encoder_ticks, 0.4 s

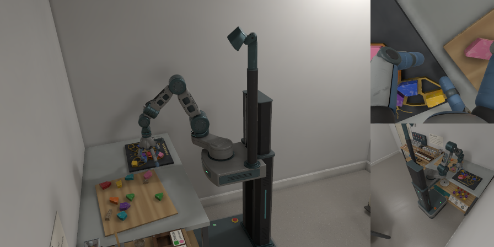R joints 60 -52 16 124 0 40 -23, 459 -192 68, 0 -1 -100, 97 25 0, 43, tips 0 -31 158, 124 0 138, 0 31 157, -124 0 138. Torso joints 573. Base. Camera 544 1517 1042, -17 -90 -41, -97 22 -8
2732,1458,2235,3454,2053,2504,1789,43,0,-31,158,124,0,138,0,31,157,-124,0,138,573,0,0,2048

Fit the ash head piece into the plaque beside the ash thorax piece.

2610,1415,2251,3436,2046,2503,2303,44,0,-31,158,124,0,138,0,32,157,-123,0,138,573,0,0,2048
